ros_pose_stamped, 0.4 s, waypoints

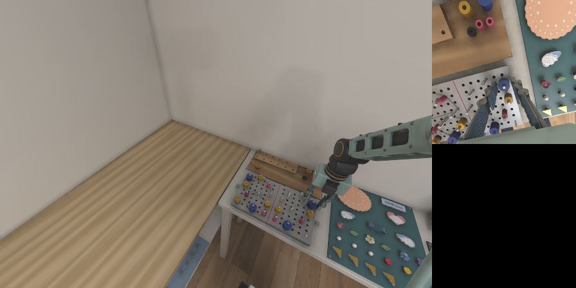R 488 81 39, 0 0 -100, 11 -99 0, 36. Base. Camera -13 185 647, 60 45 -66, 60 -80 0
pose: {position: {x: 0.4882, y: 0.0809, z: 0.0388}, orientation: {x: -0.999, y: -0.053, z: -0.002, w: 0.001}}
gripper: {position: 0.0359}
base: {forward: 0.0000, left: 0.0000, turn_left: 0.000}

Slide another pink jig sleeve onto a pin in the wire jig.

pose: {position: {x: 0.4895, y: 0.0808, z: 0.0497}, orientation: {x: -0.998, y: -0.062, z: -0.002, w: 0.001}}
gripper: {position: 0.0401}
base: {forward: 0.0002, left: 0.0001, turn_left: 0.000}
